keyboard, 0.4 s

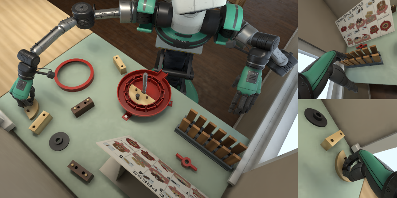R -496 857 459, -17 98 6, -32 0 -95, 8, tips 15 34 124, 24 55 125, 6 59 125, -10 40 65, -21 39 58. L 360 655 391, -1 100 0, 26 0 97, 96, tips 15 12 123, 21 -106 124, 4 -106 125, -13 -107 122, -28 -104 102. Base. Camera 895, 5 87 49, 100 -6 0

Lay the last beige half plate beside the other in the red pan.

R> d11 r32 x8 thumb 0 -1 0 ring 0 0 -3 little 1 1 -3
